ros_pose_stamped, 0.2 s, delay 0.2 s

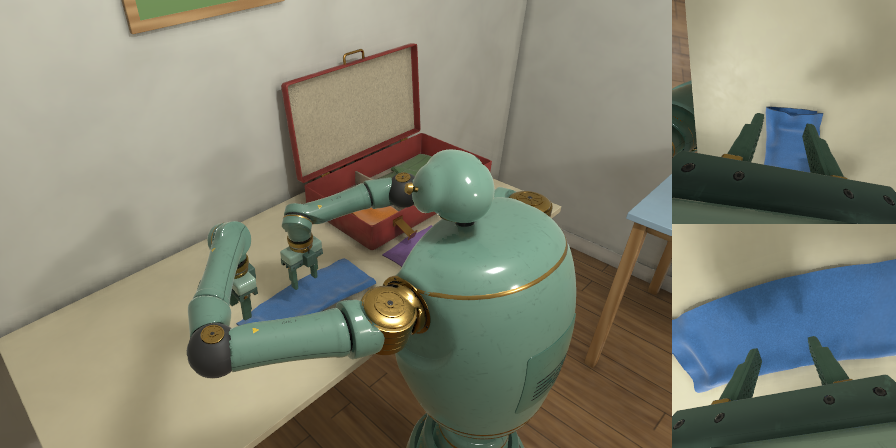R 527 108 84, 1 -1 -100, -1 -100 1, 59. L 464 348 180, 5 1 -100, 100 -4 5, 50. Base. Camera -373 741 1037, 63 -53 -57, -67 -74 -4
right_pose: {position: {x: 0.5267, y: 0.1082, z: 0.0835}, orientation: {x: 1.000, y: -0.005, z: 0.004, w: 0.005}}
right_gripper: {position: 0.0587}
left_pose: {position: {x: 0.4643, y: 0.3478, z: 0.1798}, orientation: {x: 0.720, y: 0.693, z: 0.022, w: 0.016}}
left_gripper: {position: 0.0495}
base: {forward: 0.0000, left: 0.0000, turn_left: 0.000}

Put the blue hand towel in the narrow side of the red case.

right_pose: {position: {x: 0.5234, y: 0.1095, z: 0.0382}, orientation: {x: 1.000, y: 0.002, z: 0.004, w: 0.006}}
left_pose: {position: {x: 0.4644, y: 0.3476, z: 0.1797}, orientation: {x: 0.720, y: 0.693, z: 0.023, w: 0.017}}
base: {forward: 0.0000, left: -0.0001, turn_left: 0.000}
